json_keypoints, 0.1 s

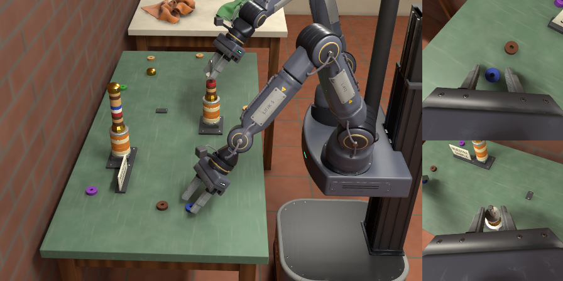R 499 7 964, 58 33 -75, 49 -87 0, 31. L 536 439 787, 59 29 -75, 44 -90 0, 51. Base. Camera 429 1582 1760, 4 -83 -56, -100 -4 0
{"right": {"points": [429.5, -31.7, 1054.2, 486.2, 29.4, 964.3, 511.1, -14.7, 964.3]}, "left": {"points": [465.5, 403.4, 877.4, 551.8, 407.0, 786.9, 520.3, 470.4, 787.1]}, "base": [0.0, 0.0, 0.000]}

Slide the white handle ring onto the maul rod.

{"right": {"points": [429.2, -31.5, 1040.3, 493.4, 16.6, 950.4, 503.4, -1.1, 950.4]}, "left": {"points": [464.7, 402.5, 867.6, 551.0, 406.1, 777.2, 519.6, 469.5, 777.4]}}
